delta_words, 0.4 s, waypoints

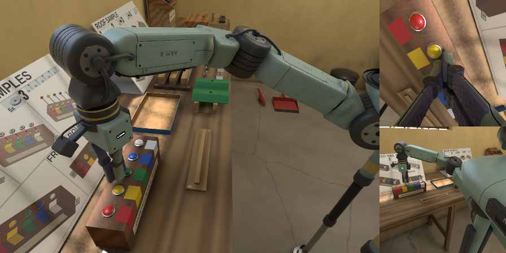R -144 365 308, 0 100 0, -81 0 58, 0. Base. Camera 479, 1 62 78, 100 -1 0

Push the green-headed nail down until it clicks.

R right 3 down 15 away 28 tipaway 0 open 1 B500500500
